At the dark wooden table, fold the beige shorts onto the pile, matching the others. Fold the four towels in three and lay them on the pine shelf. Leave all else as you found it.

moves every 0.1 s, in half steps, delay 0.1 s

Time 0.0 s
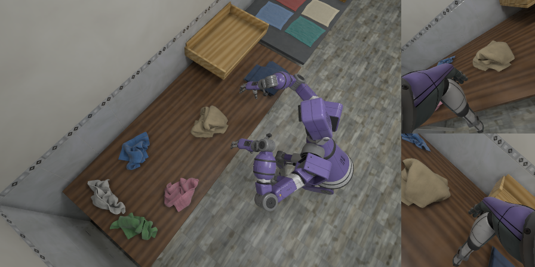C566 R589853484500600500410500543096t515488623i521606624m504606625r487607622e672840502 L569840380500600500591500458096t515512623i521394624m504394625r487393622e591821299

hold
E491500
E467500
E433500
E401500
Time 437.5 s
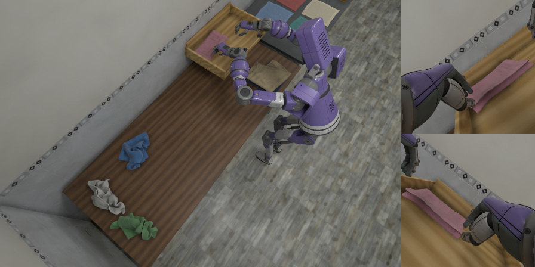C566 R578824598462591517417459537012t515533624i521560625m504560625r488561622e686820586 L540824550472591529563540434012t515467625i521440626m504439625r487439622e568799444

R567486474497490493500 L531486426493514495500
R571486476497490493500 L531486424492516493500
R571486476495490491500 L531484424492516493500
R570488475497488490500 L531486424492516493500
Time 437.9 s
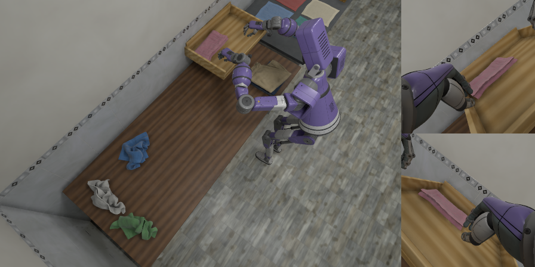C566 R593821592466593512412464531012t515533624i521560625m504560625r488561622e698818589 L547821533478594527556535425012t515467625i521440626m504439625r487439622e569797427

R570488475498488491500 L531486424492516493500
R572486475495490491500 L531486424492516493500
R571486476495490491500 L531486424492516493500e525488429
R568488476498490491500e558476502 L531486424492516493500e530488429
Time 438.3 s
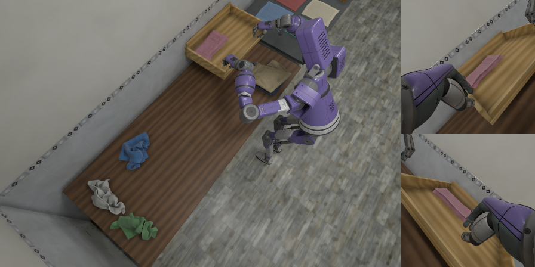C566 R607819587471595508408470526012t515533624i521560625m504560625r488561622e707816590 L553818518484596525549530418012t515467625i521440626m504439625r487439622e572795414

R555490482497492493500 L525488441493514495500
R524494491 L511494473
R504502499499498498500
hold
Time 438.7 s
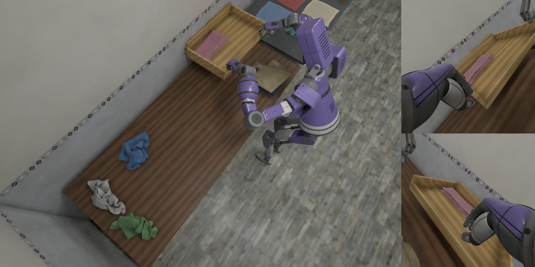C566 R616817584474596506406473522012t515533624i521560625m504560625r488561622e717812590 L558816508488597523544526414012t515467625i521440626m504439625r487439622e577794403

hold
hold
hold
R500498500
hold
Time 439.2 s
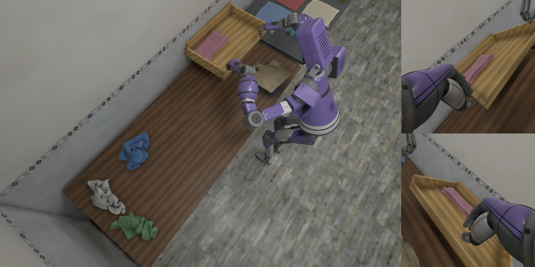C566 R616817584474596506406473522012t515533624i521560625m504560625r488561622e717812590 L558816508488597523544525414012t515467625i521440626m504439625r487439622e577794403

hold
hold
hold
B500502500
B500503500
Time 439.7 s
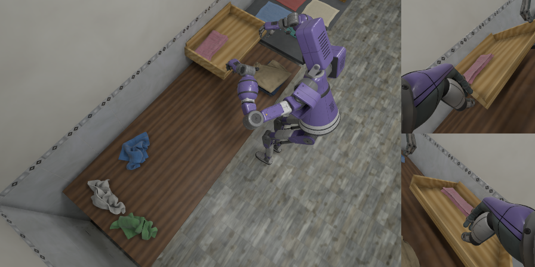C566 R616817584474596506406473522012t515533624i521560625m504560625r488561622e716812590 L558816508488597522544525414012t515467625i521440626m504439625r487439622e577794403

B500505500
B500507500
B500508500
B500509500
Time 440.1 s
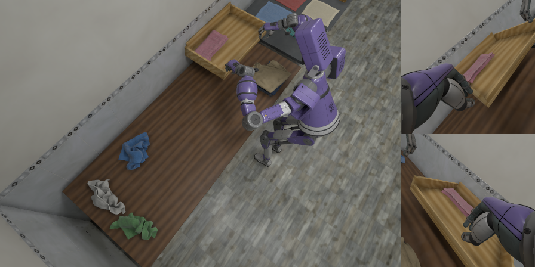C566 R615817582474596506406473522012t515533624i521560625m504560625r488561622e715812588 L556817506488597523544525414012t515467625i521440626m504439625r487439622e575794401

B500511501
B500513501
B500514500
B500516500
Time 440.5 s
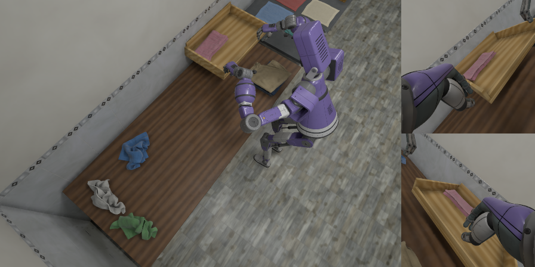C566 R611817577474596506406473521012t515533624i521560625m504560625r488561622e711812584 L552816502488597522544525414012t515467625i521440626m504439625r487439622e572794397

B500517500
B500519500
B500520501
B499522501
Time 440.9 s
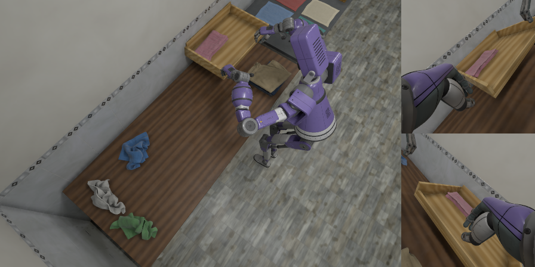C566 R606817571474596506406473521012t515533624i521560625m504560625r488561622e706812577 L547816495488597522544525414012t515467625i521440626m504439625r487439622e567794390

B499523500
B500525500
B500526501
B500526501
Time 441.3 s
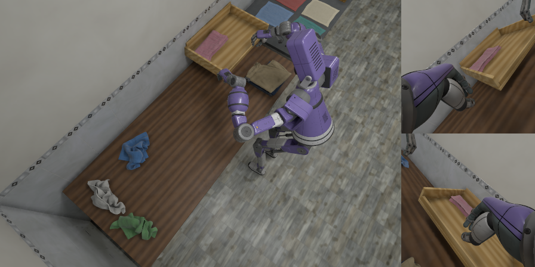C566 R599817562474596506406473521012t515533624i521560625m504560625r488561622e699812569 L540816486488597522544525414012t515467625i521440626m504439625r487439622e560794381

B500527500
B500529500
B500530501
B500532501
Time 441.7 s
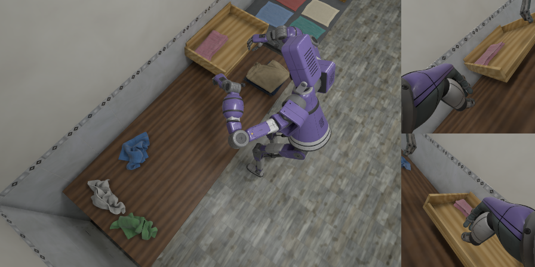C566 R592817554474596506406473521012t515533624i521560625m504560625r488561622e693812562 L534816478488597522544525414012t515467625i521440626m504439625r487439622e554794374

B500533501
B499533501
B499534501
B500535500
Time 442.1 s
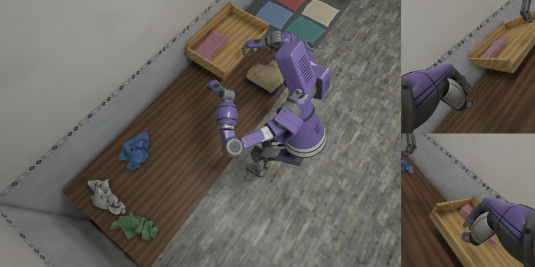C566 R583817542474596506406473521012t515533624i521560625m504560625r488561622e684812550 L524817466488597522545525414012t515467625i521440626m504439625r487439622e546794362

B500535500
B500536501
B500537501
B500538501
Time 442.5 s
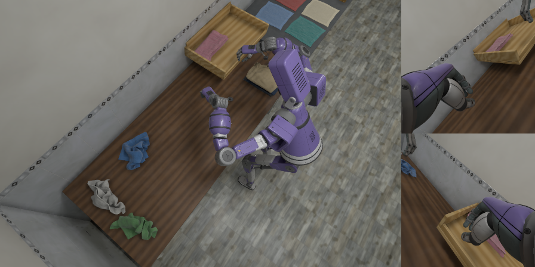C566 R572817529474596506406473521012t515533624i521560625m504560625r488561622e674812538 L514816453488597522545525414012t515467625i521440626m504439625r487439622e536794350

B500538501
B499538501
B499539501
B500540501
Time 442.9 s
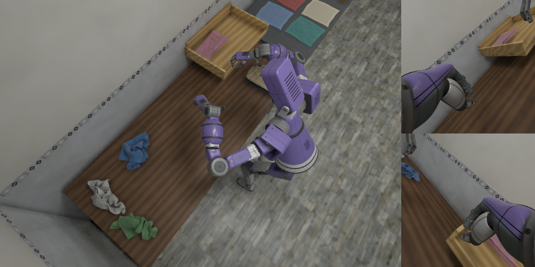C566 R560817514474596506406473520012t515533624i521560625m504560625r488561622e660812521 L503816437488597522545525414012t515467625i521440626m504439625r487439622e523794333

B500540501
B500540501
B500541501
B500540500
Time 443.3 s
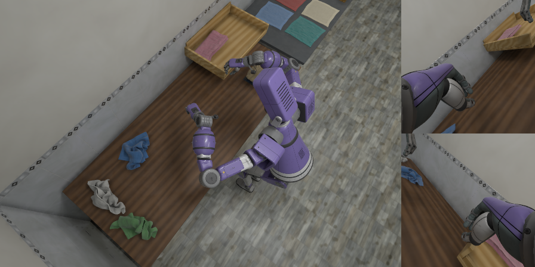C566 R550817501474596505406473520012t515533624i521560625m504560625r488561622e652812511 L493816425488597522545525414012t515467625i521440626m504439625r487439622e515794322

B499540500
B499540501
L500500500 B500540501
B500541501
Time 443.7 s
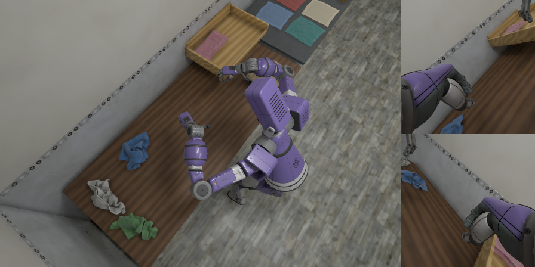C566 R539817487474596505406473520012t515533624i521560625m504560625r488561622e641812497 L482816410488597522545525415012t515467625i521440626m504439625r487439622e504794307

B500541501
B500540501
B500539501
B499539501
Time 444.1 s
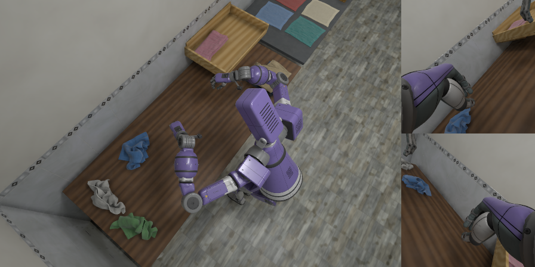C566 R527817471474596505406473520012t515533624i521560625m504560625r488561622e627812479 L469817394488597522546525415012t515467625i521440626m504439625r487439622e491794290

B499539501
B500538501
B500538501
B500536500
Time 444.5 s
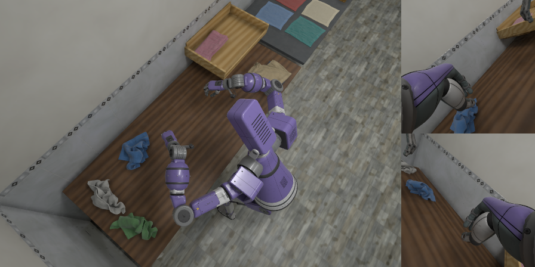C566 R516817457474596505406473519012t515533624i521560625m504560625r488561622e616812466 L459817380488597522546525415012t515467625i521440626m504439625r487439622e481794276

B500536500
B500534501
B500535501
B500534501
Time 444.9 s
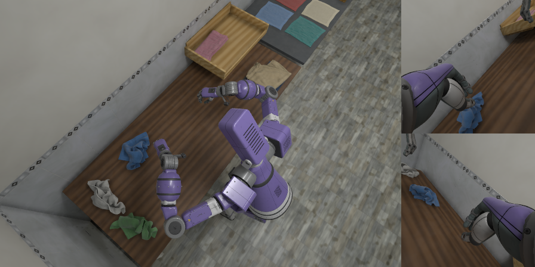C566 R506817445474596505406473519012t515533624i521560625m504560625r488561622e606812454 L449816368488597522546525415012t515467625i521440626m504439625r487439622e471794263

B499533501
B499531501
B500530500
B500529500
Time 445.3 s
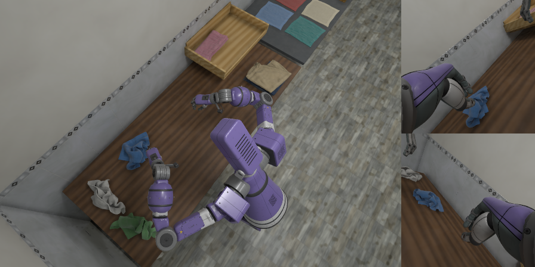C566 R499817434474596505405473519012t515533624i521560625m504560625r488561622e600812445 L442816357488597522546526415012t515467625i521440626m504439625r487439622e465794254

B500529501
B500527501
B500525500
B500525500
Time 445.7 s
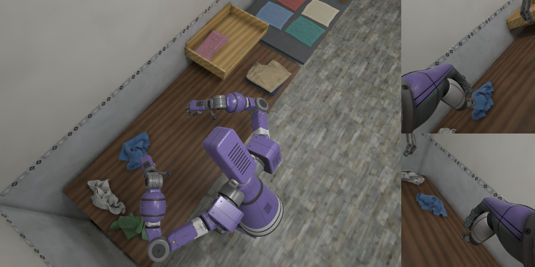C566 R491817424474596505405473519012t515533624i521560625m504560625r488561622e592812435 L434817347488597522546525415012t515467625i521440626m504439625r487439622e458794244

B500524501
B500522501
B500521500
B500518500
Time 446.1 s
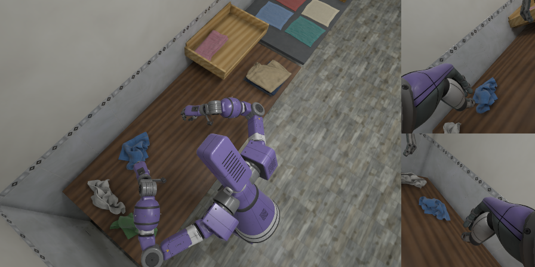C566 R484817415474596505405473519012t515533624i521560625m504560625r488561622e584812425 L427817338488597522546525415012t515467625i521440626m504439625r487439622e450794234

B499517501
B499516501
B500515500
B500513500
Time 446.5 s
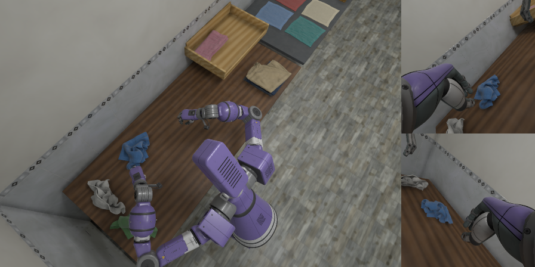C566 R480817410474596505405473519012t515533624i521560625m504560625r488561622e580812420 L424816332487597522547525415012t515467625i521440626m504439625r487439622e447794229

B500512500
B500510500
B500508500
B500507500
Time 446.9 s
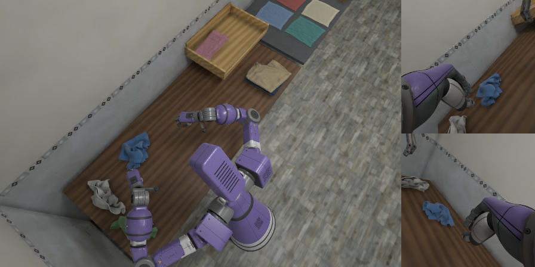C566 R477817406474596505405473519012t515533624i521560625m504560625r488561622e577812415 L420817328487597522547525415012t515467625i521440626m504439625r487439622e443794224

B500505500
B500503500
hold
hold
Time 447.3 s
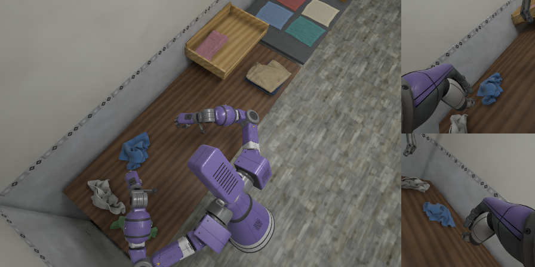C566 R476817404474596505405473519012t515533624i521560625m504560625r488561622e576812414 L419817327487597522547525415012t515467625i521440626m504439625r487439622e442794223

hold
R469522496498512497500t500495500i500506500m500506500r500506500 L488522521498488497500t500505500i500495500m500496500r500495500
R439542489497526492500t500489500i500512500m500511500r500512500 L476544541495478496500t500510500i500490500m500490500r500491499
R426552488497532492500t500485500i500516500m500513500 L469554551494474495500t500515500i500485500m500487500r500489500
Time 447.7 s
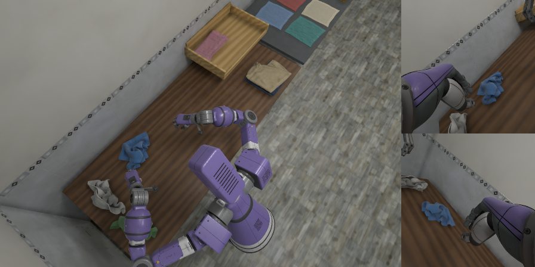C566 R472820404476597505406475525017t515530624i521563625m504563625r488564622e573813414 L418820330488597520552524418016t515469625i521438626m504437625r487437622e441794225

R426550488498532494500t500488500i500512500m500512500r500510500 L469550551494474495500t500514500i500486500m500486500r500486500
R430548487497530492500r500507500 L475548549495474496500
R430548487497530492500 L473548548495474496500
R428552487497532492500 L470552550495472496500
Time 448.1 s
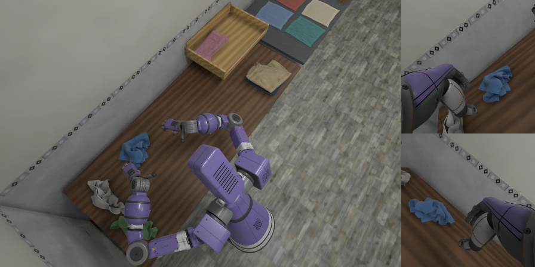C566 R454833401485599508415483550045t515517624i521577625m504577625r488577622e547820410 L411832342488599512570517431047t515484625i521422626m504422625r487422622e434798244

R434546489498528494500 L472546546495476496500e489508566
R461528492500516497500 L486530528498486497500
R486510495502506499500 L496508508500494500500
L502500499
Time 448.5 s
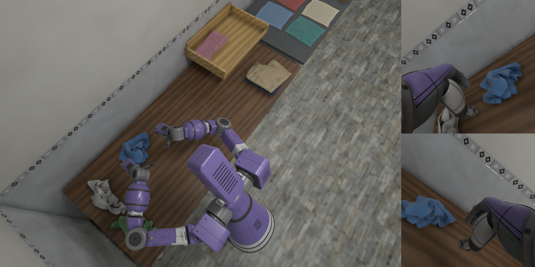C566 R445839399489599509422486561046t515517624i521577625m504577625r488577622e536821405 L407839348490599508578513439048t515485625i521422626m504421625r487421622e433799253

hold
L500502500
R500512503e498524497 L500512500e498532501
R500528500e492554489 L500528500e498568504
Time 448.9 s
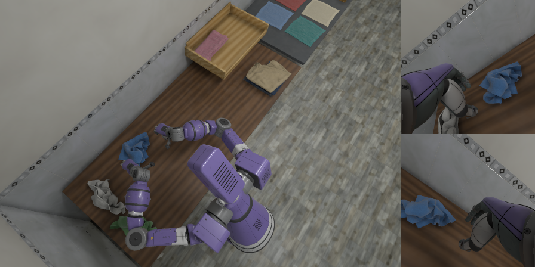C566 R445840400489599509422486561046t515516624i521577625m504577625r488577622e536823404 L407840348489599509578514439048t515485625i521422626m504421625r487421622e433802253

R502544499499500498500e488576484 L500544500499500498500e499590508
R500548500e488580484 L500548500e500594510
R500548500e489576486 L500550500e502590509
R500540500e490564490 L500542500e500576507
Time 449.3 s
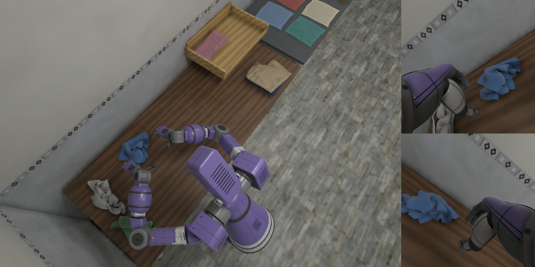C566 R445850399490599508422487561046t515516624i521577625m504577625r488577622e535836402 L407850348490599508578513439048t515485625i521422626m504421625r487421622e433817255

R500538500e490558490 L500536500e500568507
R500536500e490556490 L500536500e502566509
R498538501e490556490 L501538502e502566509
R500538500e490556490 L498536501e502566509
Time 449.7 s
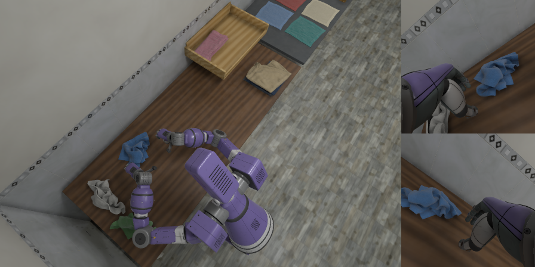C566 R445859399490599508422487561046t515516624i521577625m504577625r488577622e532853399 L407859348490599508578513439048t515485625i521422626m504421625r487421622e433837257

R500538500e490560487 L500538500e503570510
R500532500e486558485 L500534500e505570514
R500524500e484554485 L500526500501500502500e505566516
R499510498501500502500e485536484 Le506548515
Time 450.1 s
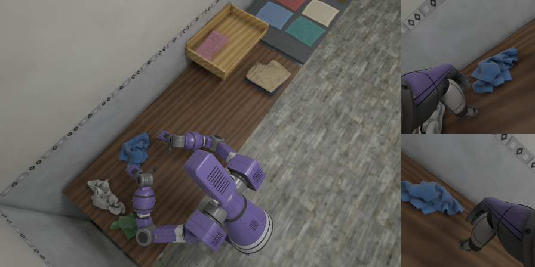C566 R445866399490599508422487561046t515516624i521577625m504577625r488577622e530863397 L407866348490599508578513439048t515485625i521422626m504421625r487421622e434848259

R500500500e492516489
hold
hold
hold
R475506514498504497500 L480506520498494497500
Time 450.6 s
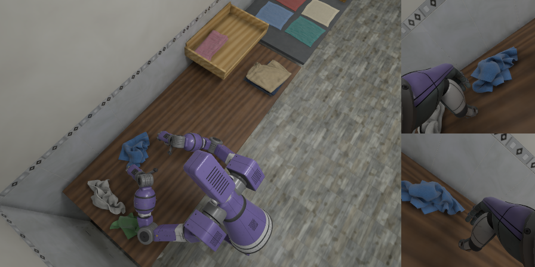C566 R445866399489599509422486561046t515516624i521577625m504577625r488577622e528868394 L407866348489599509578514439048t515485625i521422626m504421625r487421622e434854261

R451510527496508495500 L460510540496488495500
R440512533494508495500 L449512549495488494500
R443512533495508496500 L451510547495488494500
R444508532496510495500e461460492 L452508546496486495500
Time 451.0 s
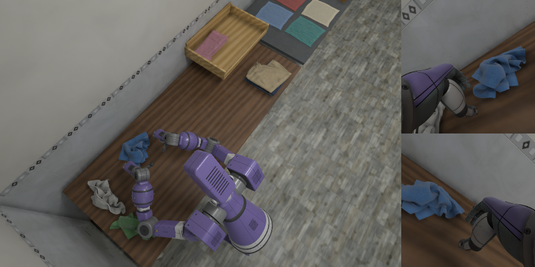C566 R437868404493600506424491565046t515516624i521577625m504577625r488577622e522864393 L400868355492600506582510444048t515485625i521422626m504421625r487421622e434853270

R444510532496510495500e462448499 L451510547496486495500
R443510533496510495500e460448493 L451510547498486494500
R443510533495510496500 L452510546499486496500
R441508532495510496500 L452508546498486497500
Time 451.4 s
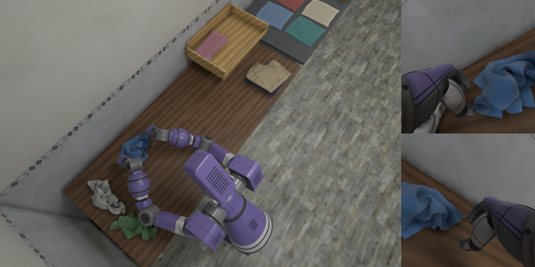C566 R423871412498600502430497571046t515516624i521577625m504577625r488577622e510851389 L388870367498600502589503454048t515485625i521422626m504421625r487421622e436846289

R447506530498508497500 L454508542498488497500
R467504520499504498500 L471506527499492498500
hold
hold
